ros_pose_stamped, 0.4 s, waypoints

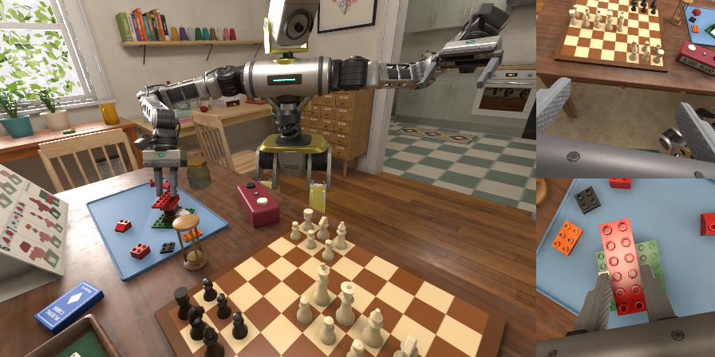R 451 -296 100, 40 6 -91, 14 -99 0, 31. L 266 434 352, 62 -50 -61, -65 -76 -4, 110. Base. Camera 986 155 428, -87 -23 -43, -23 97 -6
right_pose: {position: {x: 0.4512, y: -0.2959, z: 0.0996}, orientation: {x: -0.976, y: -0.068, z: -0.208, w: 0.015}}
right_gripper: {position: 0.0307}
left_pose: {position: {x: 0.2662, y: 0.4344, z: 0.3519}, orientation: {x: 0.838, y: -0.321, z: 0.421, w: 0.135}}
left_gripper: {position: 0.1100}
base: {forward: 0.0000, left: 0.0000, turn_left: 0.000}

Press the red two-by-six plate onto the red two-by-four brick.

right_pose: {position: {x: 0.4513, y: -0.2963, z: 0.0941}, orientation: {x: -0.977, y: -0.064, z: -0.204, w: 0.016}}
right_gripper: {position: 0.0000}
base: {forward: -0.0002, left: 0.0000, turn_left: 0.000}
